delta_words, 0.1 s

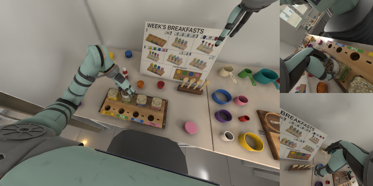R 258 178 294, 0 100 0, 75 0 66, 63, tips 12 1 105, 18 77 106, 3 77 105. L -85 408 232, 0 100 1, -87 0 50, 40, tips 12 -12 105, 17 -66 105, 3 -64 105. Base. Head 13 52. Camera 1323, -3 87 48, 100 3 0

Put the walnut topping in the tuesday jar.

R right 0 close 1t500499500m500500500 L down 1 close 15t500486498i500510498m500505499
